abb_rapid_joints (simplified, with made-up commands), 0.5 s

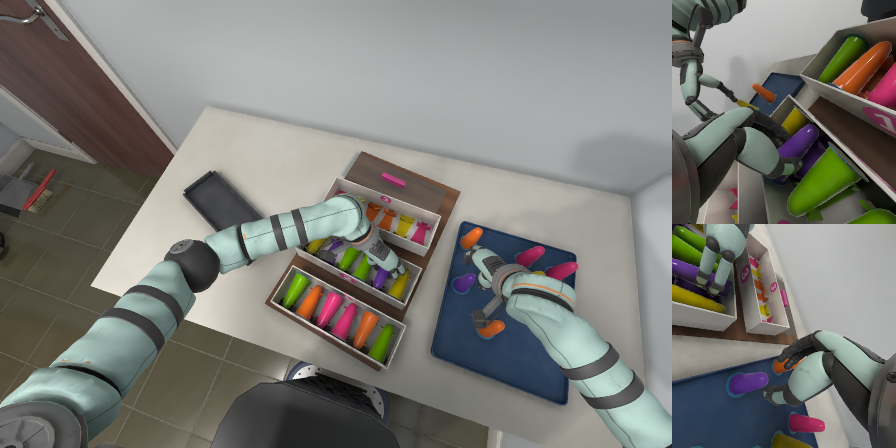R joints 35 56 -37 113 64 -75 42, 489 -224 117, 6 -12 -99, 86 50 -1, 38, tips 13 14 104, 18 65 106, 3 64 105. L joints 57 22 -57 72 110 -71 -41, 456 -40 56, -1 -9 -100, 23 97 -9, 24, tips 13 -21 104, 18 -57 105, 3 -58 105. Torso joints 282. Base. Camera 237 -29 760, 39 17 -91, 31 -95 -5
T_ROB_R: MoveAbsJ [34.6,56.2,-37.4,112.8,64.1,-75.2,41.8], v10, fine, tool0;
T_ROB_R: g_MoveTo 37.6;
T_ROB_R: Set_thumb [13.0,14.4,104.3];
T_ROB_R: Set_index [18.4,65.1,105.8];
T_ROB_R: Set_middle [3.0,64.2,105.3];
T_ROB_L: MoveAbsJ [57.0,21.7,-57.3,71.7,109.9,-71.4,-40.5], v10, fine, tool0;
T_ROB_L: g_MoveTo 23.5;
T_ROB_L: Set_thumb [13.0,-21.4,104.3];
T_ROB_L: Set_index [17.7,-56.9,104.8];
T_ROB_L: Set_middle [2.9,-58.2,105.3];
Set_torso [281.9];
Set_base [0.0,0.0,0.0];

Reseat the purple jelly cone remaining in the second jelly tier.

T_ROB_R: MoveAbsJ [34.0,56.1,-36.0,114.5,63.0,-73.4,42.6], v30, fine, tool0;
T_ROB_R: g_MoveTo 37.9;
T_ROB_R: Set_thumb [13.2,14.3,104.4];
T_ROB_R: Set_index [18.3,65.2,105.8];
T_ROB_L: MoveAbsJ [60.0,24.6,-56.9,77.0,112.0,-73.6,-34.3], v80, fine, tool0;
T_ROB_L: g_MoveTo 8.9;
T_ROB_L: Set_thumb [13.8,-33.2,101.4];
T_ROB_L: Set_index [17.5,-50.4,103.1];
T_ROB_L: Set_middle [4.0,-53.5,104.1];
Set_base [0.1,-0.1,0.0];
